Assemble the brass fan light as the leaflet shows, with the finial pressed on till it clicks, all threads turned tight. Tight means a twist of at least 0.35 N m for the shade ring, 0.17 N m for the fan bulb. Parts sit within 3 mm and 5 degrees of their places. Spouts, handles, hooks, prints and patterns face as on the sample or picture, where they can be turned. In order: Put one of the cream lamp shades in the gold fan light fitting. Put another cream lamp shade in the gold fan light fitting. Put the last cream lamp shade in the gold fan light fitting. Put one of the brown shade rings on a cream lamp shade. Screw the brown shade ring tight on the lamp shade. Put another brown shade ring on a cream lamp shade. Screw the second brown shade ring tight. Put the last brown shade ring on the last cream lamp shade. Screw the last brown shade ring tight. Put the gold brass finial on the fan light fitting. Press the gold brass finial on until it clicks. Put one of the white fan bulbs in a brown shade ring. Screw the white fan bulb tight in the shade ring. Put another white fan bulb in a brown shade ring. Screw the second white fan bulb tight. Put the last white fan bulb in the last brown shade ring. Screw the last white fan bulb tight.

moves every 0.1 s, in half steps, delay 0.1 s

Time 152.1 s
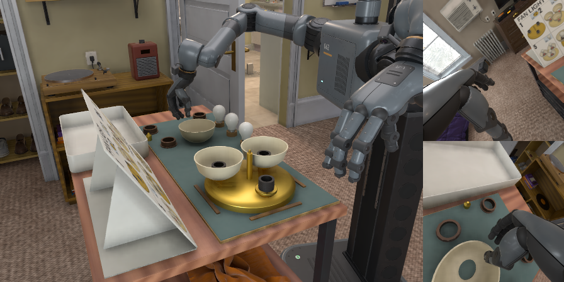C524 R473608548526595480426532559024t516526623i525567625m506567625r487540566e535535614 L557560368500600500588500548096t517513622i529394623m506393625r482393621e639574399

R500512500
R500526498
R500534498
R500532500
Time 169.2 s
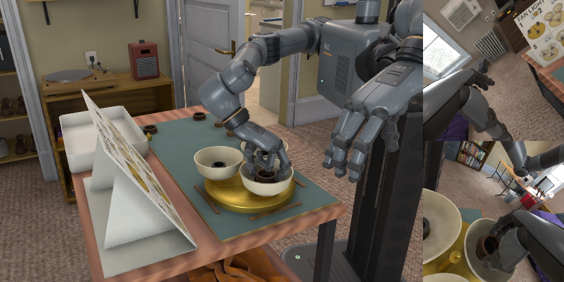C524 R530606438505600498592495461044t517516624i526577625m506577624r486543556e539549524 L557560368500600500588500548096t517513622i529394623m506393625r482393621e639574399

R500510500e502522500
R500514500
R500512500
R500510500
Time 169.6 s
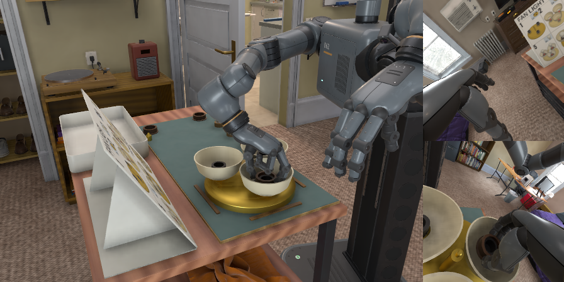C524 R530608438505600498592495461044t517517624i526577625m506577624r486543556e539553524 L557560368500600500588500548096t517513622i529394623m506393625r482393621e640573400

hold
R500502500500506500500
R500502500500518500500
R498502500500540500500
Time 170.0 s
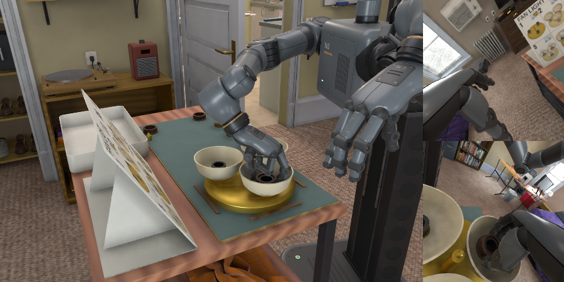C524 R530609438504600498590495456044t517516624i526577625m506577624r486543556e537553527 L557560368500600500588500548096t517513622i529394623m506393625r482393621e640573400

R498502502500566500500e439494592
R499502504498582500500
R499502504498584500500t500520496
R500502502498584500500e474432558
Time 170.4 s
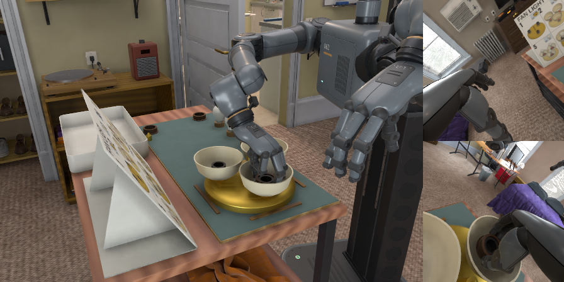C524 R530609438502600496555496416044t517517623i526577624m506577624r486543556e526549545 L557559368500600500588500548096t517513622i529394623m506393625r482393621e640573399

R500500502500574498500
R498498502498564498500
R498498502500558500500e507438505
R500496502500560500500e500484510
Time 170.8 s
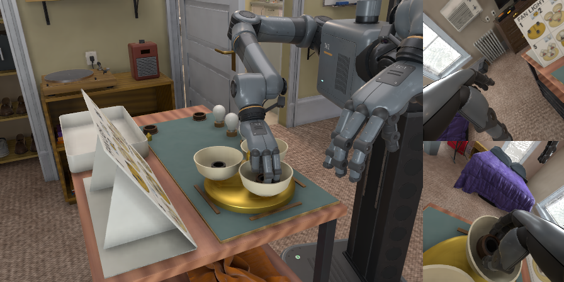C524 R530609438500600496508496400044t516517623i526577625m506577624r486543556e526533549 L557560368500600500588500548096t517513622i529394623m506393625r482393621e640573400

R500496502500568500500
R500492500498574500500
R500492498498584500500
R501492496498592500500
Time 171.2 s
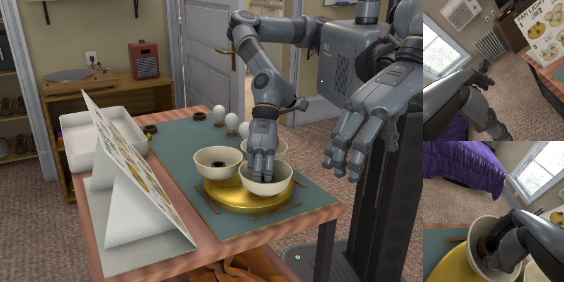C524 R530609438498600496456496411044t516517623i526577625m506577624r486543556e525538548 L556560368500600500588500548096t517513622i529394623m506393625r482393621e639574399

R501492496498596500500
R500492498500596500500e532504429
R500492498500596500500e542502421
R502492498502594500500e556486413
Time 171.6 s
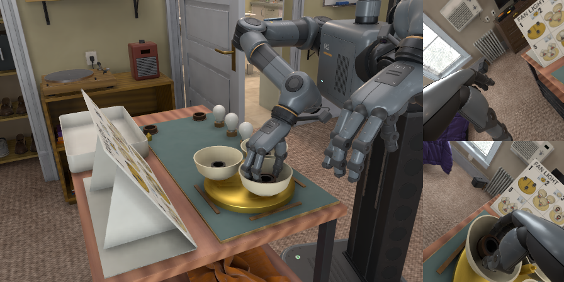C524 R530609438496600498408495461044t516516623i526576625m506577624r486543556e531541535 L556560368500600500588500548096t517513622i529394623m506393625r482393621e640573399

R504494501502578500500t503521496e553482429
R502494500500554502500e536506452
R502494500500530500500
R502494502
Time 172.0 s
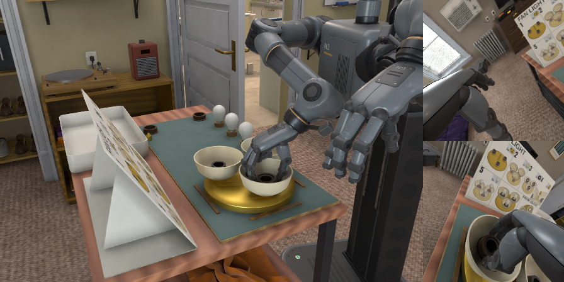C524 R530609438495600500400495502044t516516623i526576625m506577625r486543556e539541524 L557560368500600500588500548096t517513622i529394623m506393625r482393621e640573400

hold
hold
R500498502t503517497i499492499m500492498
R500500502500498500500t501506500i500497500m500497500
Rt500499500i500501500m500501500
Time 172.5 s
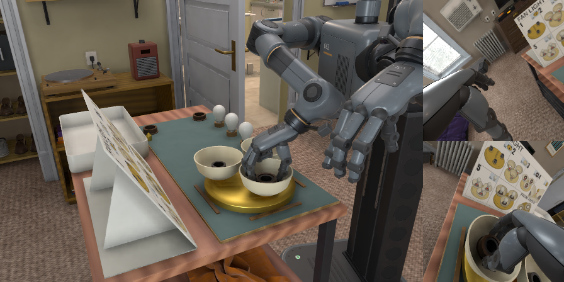C524 R530609438495600500400495503044t517516624i526577625m506577625r486543556e539541524 L557560368500600500588500548096t517513622i529394623m506393625r482393621e640573400

R502494502500496500500i500501500
R502488502500490500500t499499500i500502500m500502500
R502484502500480500500t499498500i500502500m500502500e489478516
R500482502500458500500t500497500i500502500m500503500e477470534
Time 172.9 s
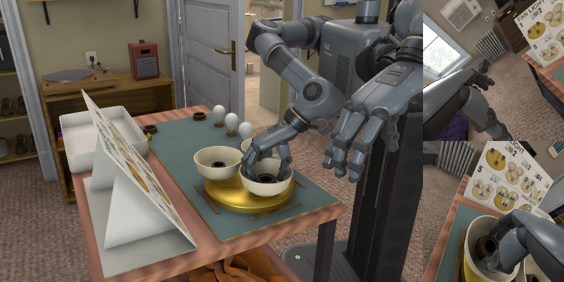C524 R530607438495600500400495497048t516514624i526579625m506579625r486543556e537539526 L557560368500600500588500548096t517513622i529394623m506393625r482393621e640573400

R500484502500436500500t500498500m500502500r500499503e465472554
R500490502500416500500r500499505e458480569
R500496502500402500500t501500500r500499505e456490581
R502500502498398500500t501501500r500499505
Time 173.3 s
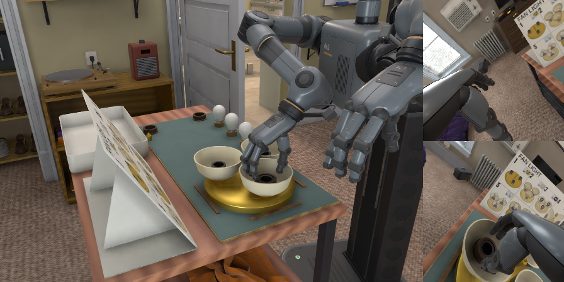C524 R530605438495600498414495449052t516512624i527580625m506581625r487542560e529534540 L557560368500600500588500548096t517513622i529394623m506393625r482393621e639574399

R502500502498398500500r500499505e470498572
R500502502500406498500r500499504
R498500502500414498500
R498500500500424500500
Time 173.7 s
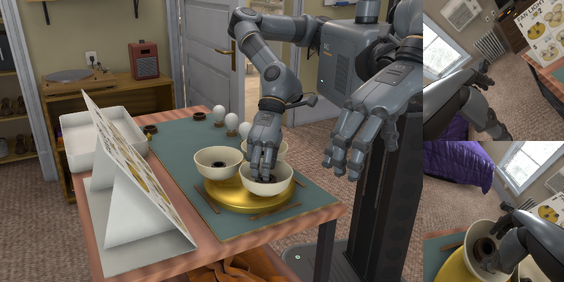C524 R531605438498600496469496405052t517512624i527580625m506581625r487541566e525533550 L557559368500600500588500548096t517513622i529394623m506393625r482393621e640573400

R496498499498432500500
R498498500498438500500r500500501e499512494
R500500500500438500500
R500500500502432500500
